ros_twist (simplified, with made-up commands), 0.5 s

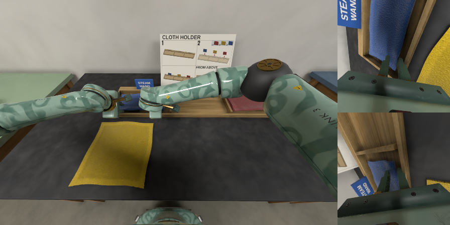R 568 55 32, 56 1 -83, -83 -1 -56, 21. L 570 239 36, 58 -1 -81, -81 0 -58, 22. Base. Head 0 49. Camera 180 0 446, 66 0 -75, 0 -100 0

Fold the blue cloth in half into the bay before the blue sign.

right_twist: {linear: {x: -0.071, y: 0.008, z: 0.072}, angular: {x: 0.00, y: 0.15, z: -0.02}}
right_gripper: {position: 0.040}
left_twist: {linear: {x: -0.068, y: 0.010, z: 0.072}, angular: {x: 0.00, y: 0.15, z: 0.00}}
left_gripper: {position: 0.040}
cmd_vel: {linear: {x: 0.001, y: 0.000}, angular: {z: 0.000}}
head: {pan: 0.00, tilt: 0.00}
